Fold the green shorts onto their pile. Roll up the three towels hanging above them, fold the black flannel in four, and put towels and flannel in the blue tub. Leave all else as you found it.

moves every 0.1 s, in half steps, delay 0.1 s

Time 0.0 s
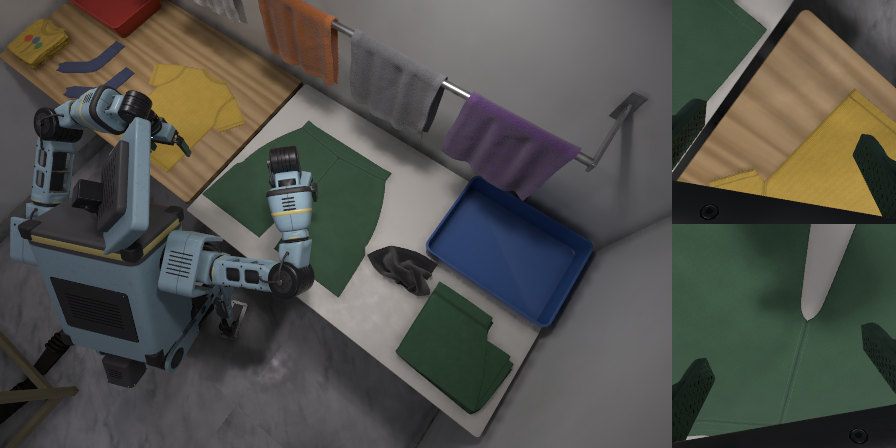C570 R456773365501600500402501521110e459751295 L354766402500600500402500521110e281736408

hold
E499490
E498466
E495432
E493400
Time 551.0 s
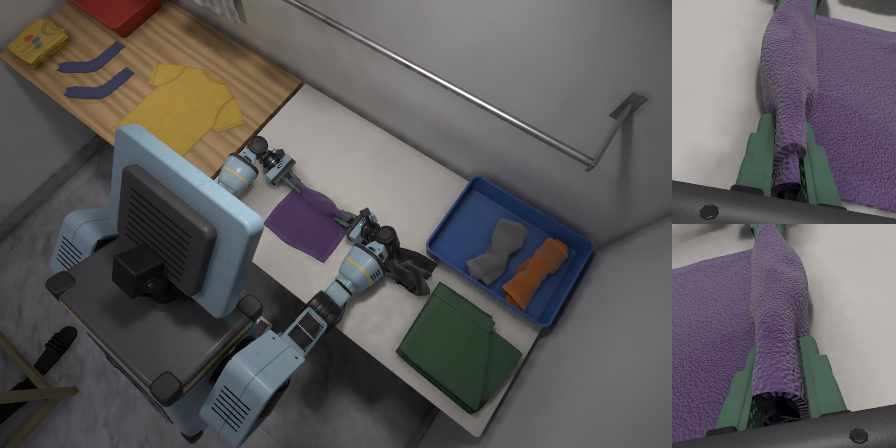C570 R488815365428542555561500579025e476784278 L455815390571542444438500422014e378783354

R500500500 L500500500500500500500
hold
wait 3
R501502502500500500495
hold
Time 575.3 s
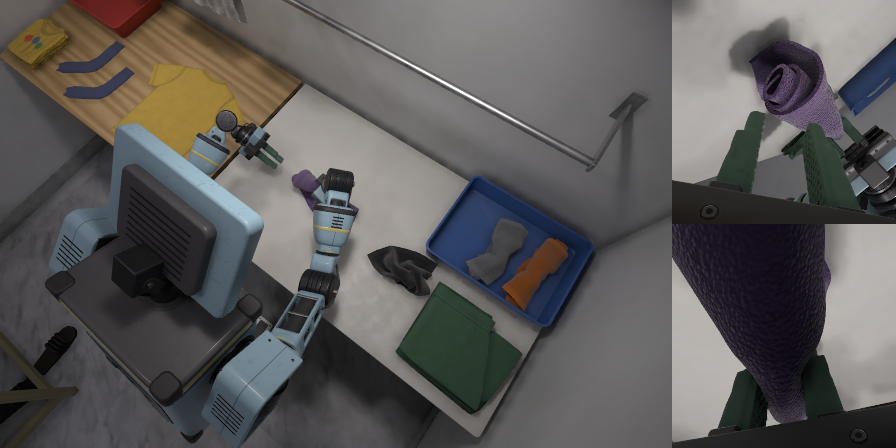C570 R474798380469591528433500426022e475771293 L437792404571556458567428518030e358781364

R532462496500516500500 L512488506484478519500
R532462496498516501500 L510488507483478518503
R533462498498518501500 L509490506485478516500
R533460498500518500500 L510490507486478518500
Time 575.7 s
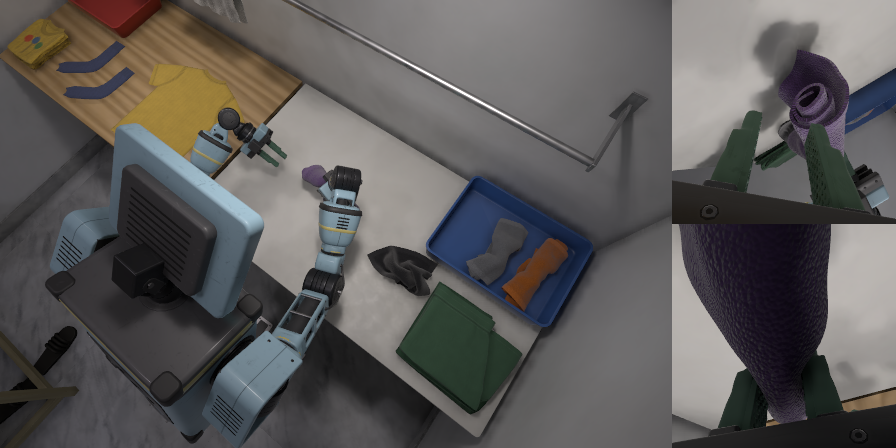C570 R482788379473591532423500436022e479768293 L440790406570561463572443539034e361779365

R532460496500516500500 L510488507486480518500
R534464495500516500500 L510488507485480516500
R543472488500522500500 L514490505485476514503
R554478479500530500500 L517490502488474511500e518502494
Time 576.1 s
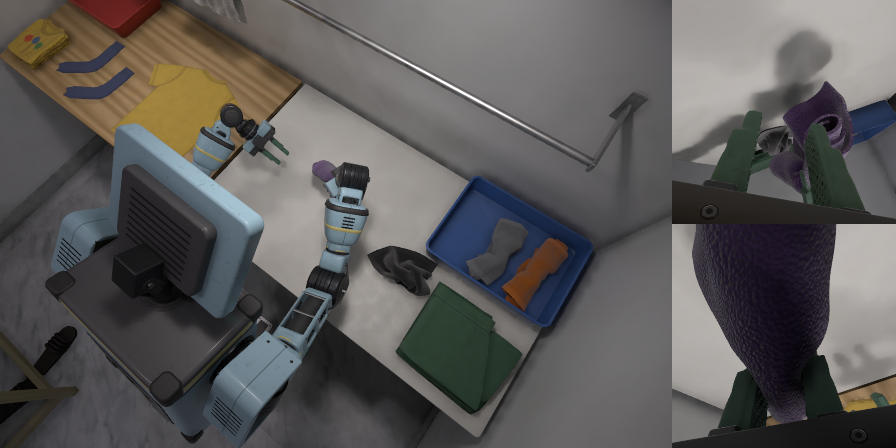C570 R489781379476591535417500444022e482766293 L442788407567566466571455554034e363778366

R561484474500534500500 L516492501490476510500e518504491
R561484472500534500500 L517494502490476510500
R561484472498532501497 L517494502488474511500
R562482473498532501500 L515492504488474511500
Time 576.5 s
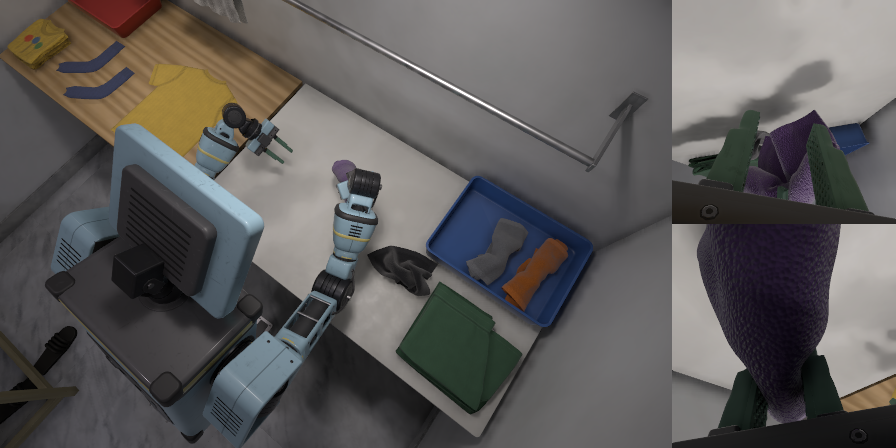C570 R501777373485591540406500465022e485768290 L445786408567569473563466570037e366778365

R562482473499532498497 L515492504490474510500
R561484472499532498497 L517492502490474510503
R560484473500532500497 L516492501490476510500
R560484473500534500497 L514492502490476510500
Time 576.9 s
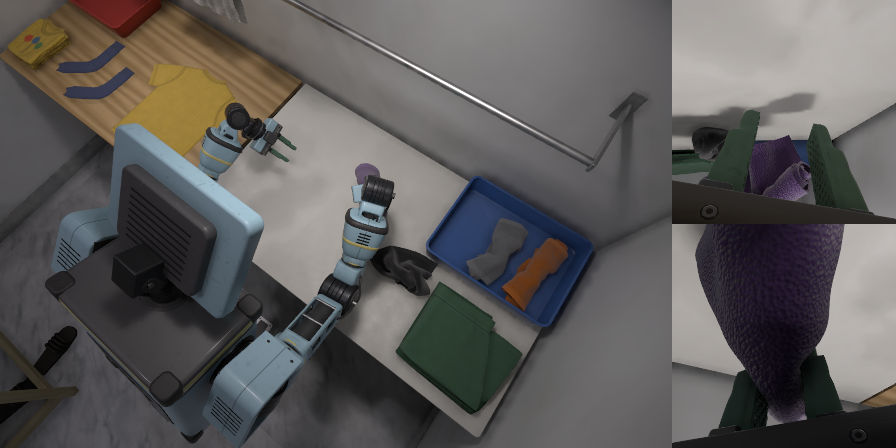C570 R516772366496591542400500491021e491768286 L449784408566573481548479585040e370778364

R561482472500534500497 L515492504490474510500
R561482472500532500497 L517492502490476510500
R562488469499532498497 L519494498490478507500
R562494466499532498497 L519498496494478505500
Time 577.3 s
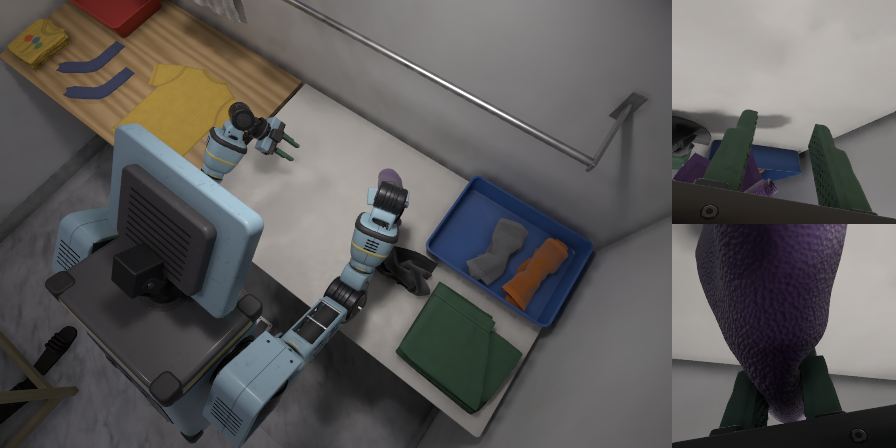C570 R527769361505591542401500513021e494767285 L452782409564576487535487593040e373777364

R565496464500532500497 L521498494495478504500
R565494464500532500497 L521496494495478504500
R564494465500532500497 L519496496496478505500
R562494466500532500497e512494493 L519496496496478505500
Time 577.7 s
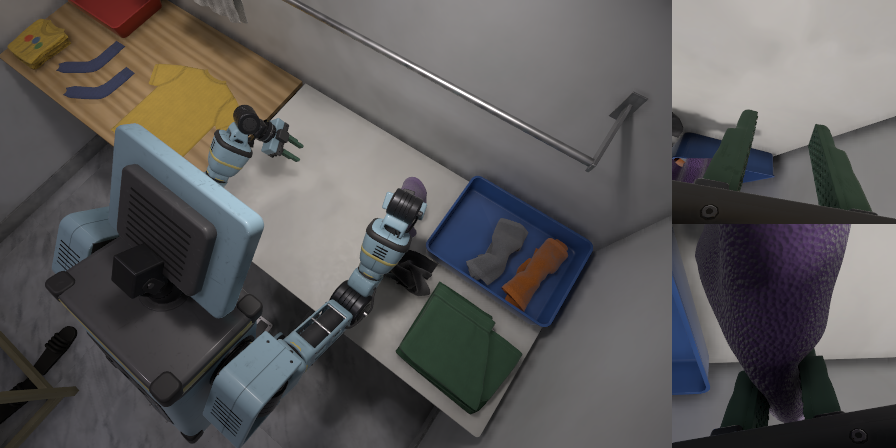C570 R541768353516591539407500536020e498766281 L457782408563578493519493598040e377777362

R562494463499534498497 L519496496495478504500
R562494463499534498497 L521496494495480504500
R564494462500532500497 L521496494495480504500
R564494462500532500497 L521496494495478504500
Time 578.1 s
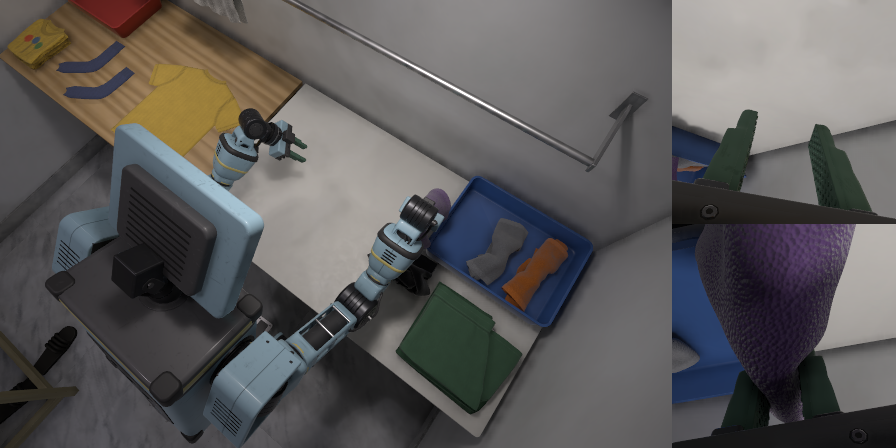C570 R556766344526591534420500560019e503764279 L461781406560580501501497600040e381777360

R564494462500534500497 L521494494495478504500
R558496467500532500497 L516496495498480504500
R536496478499520498497 L510498497498488501500
R512498493499506498497
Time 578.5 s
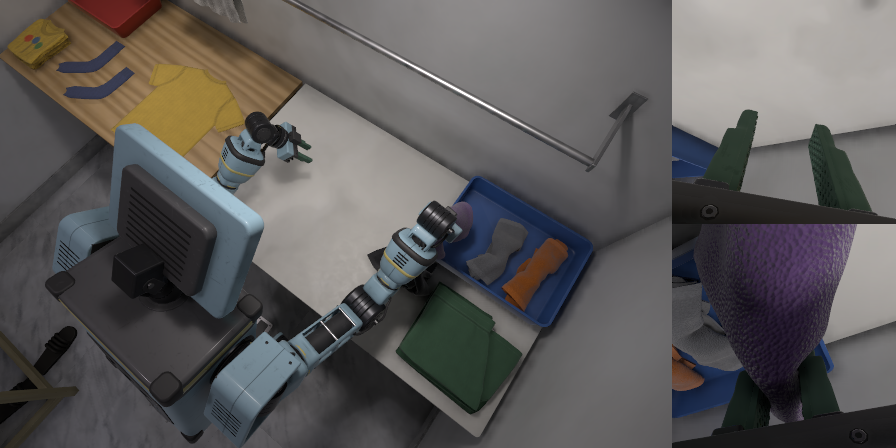C570 R568765337532591528435500576019e506761277 L465780405557581508487500599040e385777358

R500500500500500500497
hold
R500500500500502500497
hold
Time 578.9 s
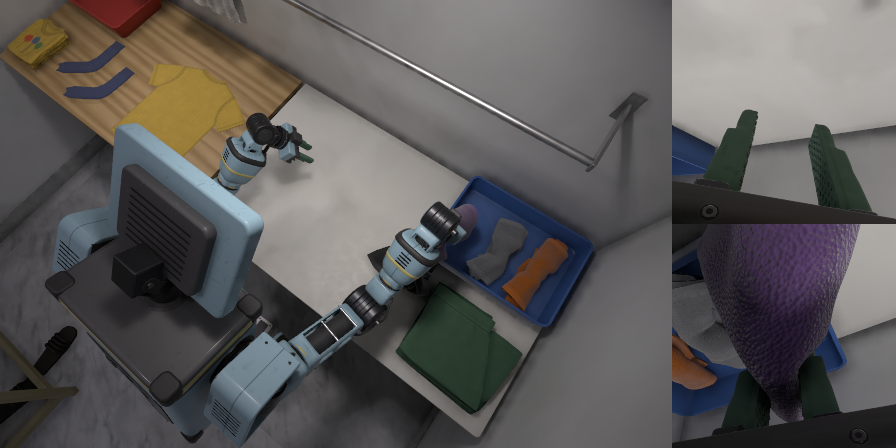C570 R569765336533591527436500577019e507761277 L465780405558581508486500599040e385777358

hold
hold
hold
hold
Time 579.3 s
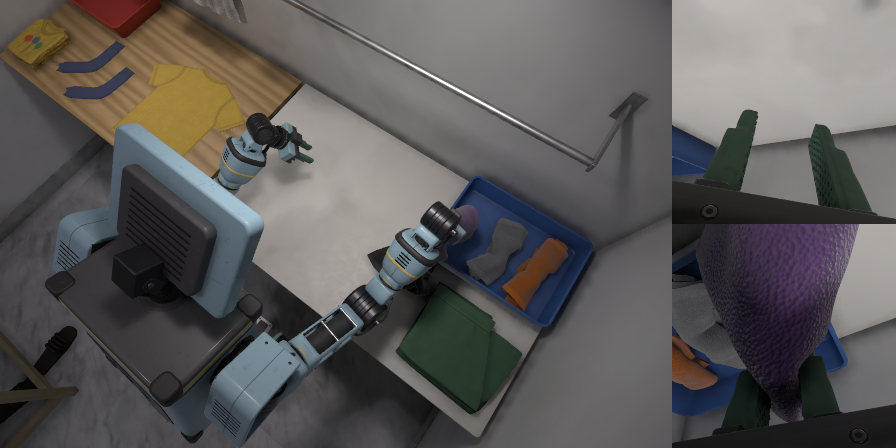C570 R570765336533591527437500577019e507761277 L465780405558581508486500599040e385777358

hold
hold
hold
hold
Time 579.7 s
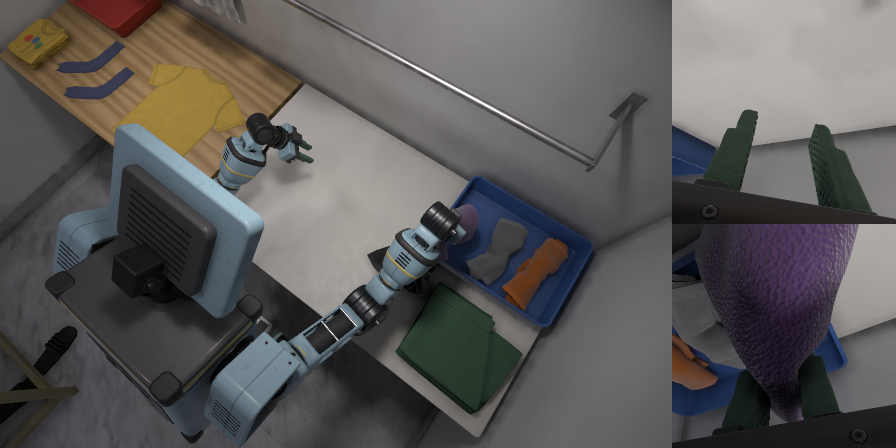C570 R570765336533591527437500577019e507761277 L465780405558581508486500599040e385777358

hold
hold
hold
hold
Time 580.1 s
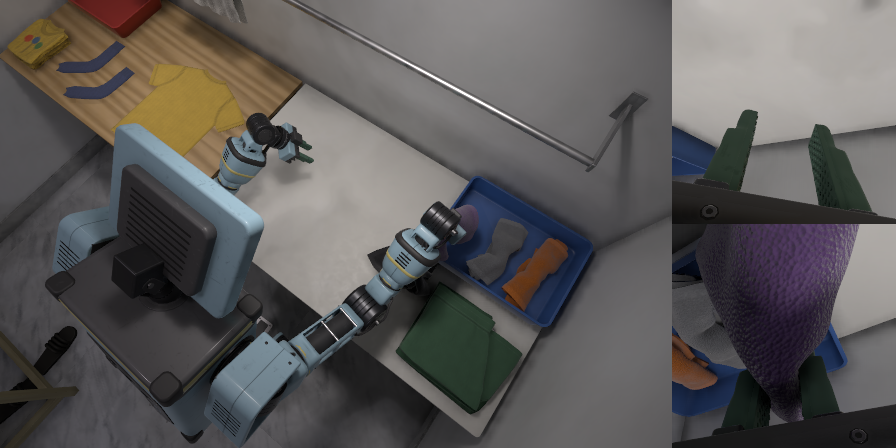C570 R570765336533591527437500577019e507761277 L465780405558581508486500599040e385777358

hold
hold
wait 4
B500497502
B499493504
